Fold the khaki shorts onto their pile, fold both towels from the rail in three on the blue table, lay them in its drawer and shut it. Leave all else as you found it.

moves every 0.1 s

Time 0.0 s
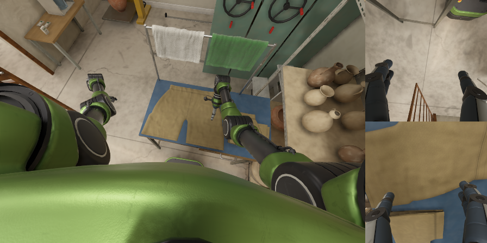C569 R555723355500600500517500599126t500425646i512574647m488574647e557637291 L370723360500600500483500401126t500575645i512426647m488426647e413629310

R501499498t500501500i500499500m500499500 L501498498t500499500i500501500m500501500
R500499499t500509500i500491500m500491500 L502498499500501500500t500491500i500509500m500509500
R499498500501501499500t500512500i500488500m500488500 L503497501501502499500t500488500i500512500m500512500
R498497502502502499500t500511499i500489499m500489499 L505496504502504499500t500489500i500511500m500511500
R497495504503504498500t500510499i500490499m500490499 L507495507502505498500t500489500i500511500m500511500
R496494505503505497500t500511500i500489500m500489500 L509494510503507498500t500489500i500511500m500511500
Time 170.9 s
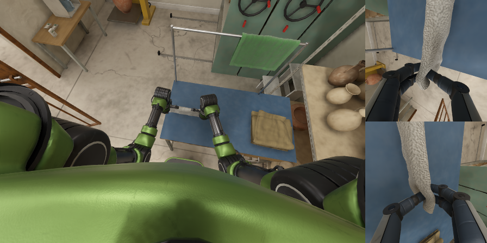C569 R536717349509587549516450585002t500494641i512513646m488512645e552654252 L476717360509587549484550415002t500507641i512488645m488487646e449654265

hold
hold
hold
hold
R500501499 L500501499
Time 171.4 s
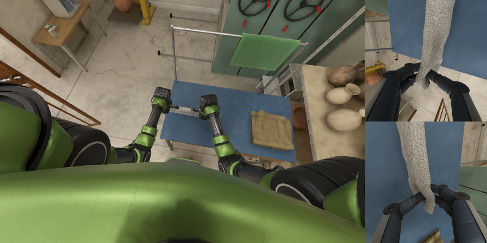C569 R536717349509587549516450585002t500494641i512513646m488512645e552654252 L476717360509587549484550415002t500507641i512488645m488487646e449654265

R500504498502500500500 L500504498502500500500
R500508497503500499500 L500507497503500499500
R500511495504500499500 L499511495504500499500
R499515492506500499500 L499514493506500499500
R499517490507500499500 L498518491507500499500
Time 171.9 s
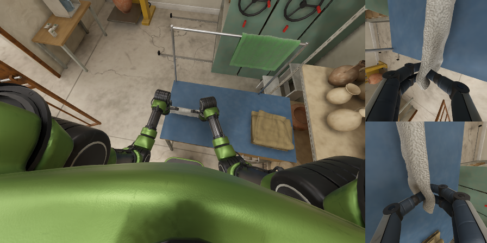C569 R536720348510585552516447583002t500494641i512513646m488512645e552654249 L475720359510585552484553417002t500507641i512488645m488487646e448655262

R499520488507500499500i500483493 L498520488508500499500
R498521486507500499500 L498521485507500499500
R498521484507500499500 L498521483507500499500
R497522481507500499500 L497521482507500499500
R497521480507500499500i500483492 L497521480506500499500
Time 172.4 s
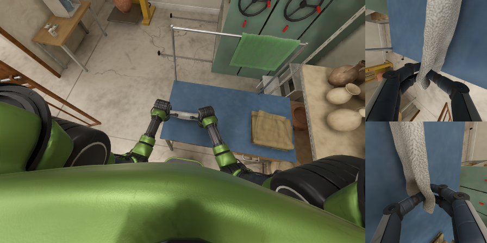C569 R535728343511579560515439578002t500494641i512513646m488513645e554655242 L475728354511579560485561422002t500506641i512488645m488487646e446655254

R497521479506500499500 L496521479506501499500
R497520478506500499500 L496521478506501499500m500518492
R497520477505500499500 L496520477506500499500
R496520476505500499500 L496519476506500499500
R496518476505500499500 L496518475505500499500
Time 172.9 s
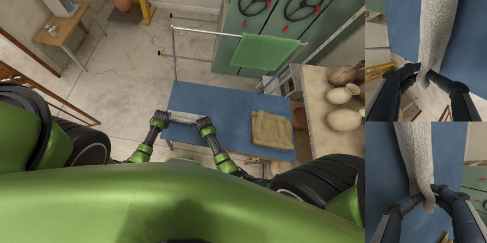C569 R534737335513575565514433573002t500494641i512513646m488513645e556655235 L473737347512574566486567427002t500506641i512487646m488487646e443654246

R496517474505500499500 L496516474505500499500
R496514473505500500500 L496514473504500499500
R497512474 L496512474503500499500
R497509477503500500500 L496509477503500499500
R498506481 L497507481
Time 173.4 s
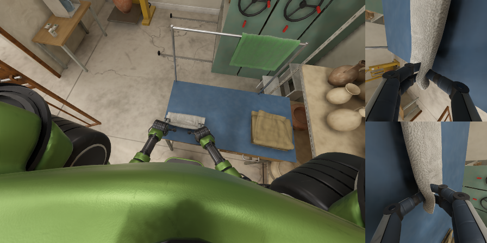C569 R532742326513571569514429569002t500494641i512513646m488513645e559654228 L472742337513571569487571430002t500506641i512487646m488487646e440653238

R498504486 L498504486
R499502491501500500500
hold
hold
hold
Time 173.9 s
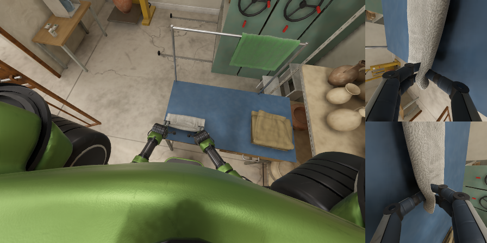C569 R532743322514570570513428568002t500494641i512513646m488513645e561654226 L471743334513570570487571431002t500506641i512487646m488487646e438652235

L500500499
R500500499499500500500t500509496i500488495m500488495 L500500498t500491496i500512495m500513494
R500500499498500500500t500495501i500499498m500499499 L499500498499500501500t500505501i500500499m500501498
R499499498497500500500t500488504i500504500m500505501 L499499498497500501500t500512504i500495501m500496500
R499499498496500501500t500481504i500510500m500511501 L499499498496500501500t500519504i500489501m500489501
R499499497496500501500t500486503i500508501m500508501 L500499497495500501500t500514503i500492501m500492501
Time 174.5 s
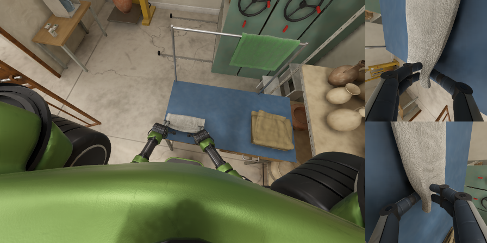C569 R532743322513572568514430570017t500483645i512517646m488517646e561654226 L471743333513572569487570430017t500517645i512483646m488483646e439652236

R500499496495500501500t500488501i500510501m500510501 L500499496495500501500t500512501i500491500m500490500
R500499495495500501500t500496500i500504500m500504500 L500499495495500501500t500504500i500496500m500496500
R499499493494500501500t500495500i500507500m500507500 L499499493495500501500t500505500i500494500m500494500
R499499492494500501500 L499498492494500501500
R498498490494500501500 L498498490494500501500
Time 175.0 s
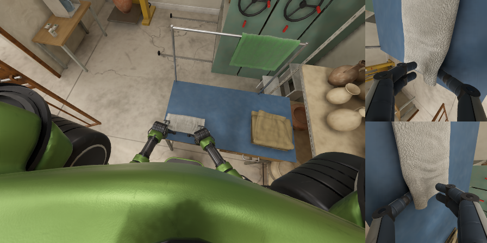C569 R531743320512577563514436575040t500471646i512528646m488528647e560654227 L471743331512576563486565425039t500529646i512473647m488473647e439653236

R498498489495500501500i500501500 L498498489495500501500m500498500
R498498488496500501500 L498498488496500501500i500499500
R498498487496500501500 L498498487496500500500
R498498487496500501500 L498498487496500500500
R498497487 L498498486496500500500
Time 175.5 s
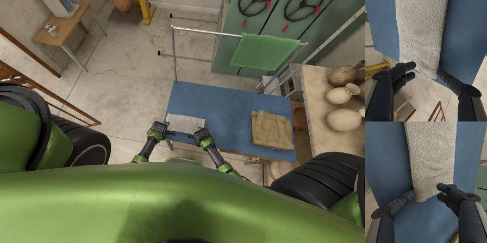C569 R530743316511581558515441579042t500470646i512529646m488529647e561654225 L470743327511580558485559421042t500530646i512471647m488471647e438652235

R499496488498500500500 L499496488
R499494489 L499494489
R500490490 L500489491
R500486492501500500500t500496500i500504500m500504500 L500485492501500500500t500504500i500496500m500496500
R501481495503500500500 L501481495504500500500
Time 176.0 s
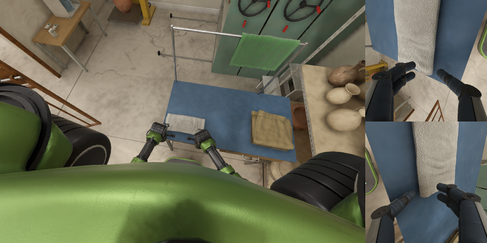C569 R530740312511581557515442580043t500469646i512530646m488530647e563653222 L470740323511582557485558420043t500531646i512470647m488470647e437651231

R502478498506500499500 L502478497506500499500
R503473503509500498500 L503474502509500499500
R504470507511500498500t500499500 L504470506510500498500
R505466511512499498500 L505466511512499498500
R506464514512499498500 L506464513512500498500
